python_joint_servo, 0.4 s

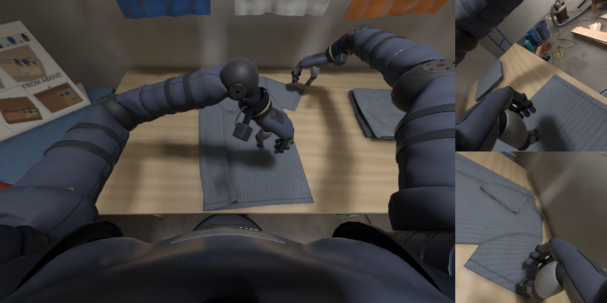R joints 93 31 -118 30 -30 64 107, 713 -322 859, 0 0 -100, 54 84 0, 27, tips 15 25 125, 21 68 126, 4 68 126, -12 68 122, -28 71 110. L joints 74 12 -72 112 82 -73 -3, 345 -123 915, 0 0 -100, 15 99 0, 28, tips 15 -25 124, 21 -68 125, 4 -68 125, -12 -69 122, -28 -71 109. Torso joints 597. Base. Head 0 60. Camera 117 0 1292, 50 0 -87, 0 -100 0
right.servo_j([1.619, 0.535, -2.052, 0.516, -0.522, 1.122, 1.873])
right.gripper.move(0.027)
right.move_thumb(0.015, 0.025, 0.125)
right.move_index(0.021, 0.068, 0.126)
right.move_middle(0.004, 0.068, 0.126)
right.move_ring(-0.012, 0.068, 0.122)
right.move_little(-0.028, 0.071, 0.110)
left.servo_j([1.283, 0.201, -1.251, 1.948, 1.424, -1.266, -0.048])
left.gripper.move(0.028)
left.move_thumb(0.015, -0.025, 0.124)
left.move_index(0.021, -0.068, 0.125)
left.move_middle(0.004, -0.068, 0.125)
left.move_ring(-0.012, -0.069, 0.122)
left.move_little(-0.028, -0.071, 0.109)
torso.move(0.597)
base.move(0.000, 0.000, 0.000)
head.move(0.001, 1.049)

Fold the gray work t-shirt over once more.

right.servo_j([1.627, 0.556, -2.059, 0.565, -0.529, 1.088, 1.898])
left.servo_j([1.255, 0.055, -1.333, 1.936, 1.316, -1.236, 0.062])
left.move_little(-0.027, -0.071, 0.109)
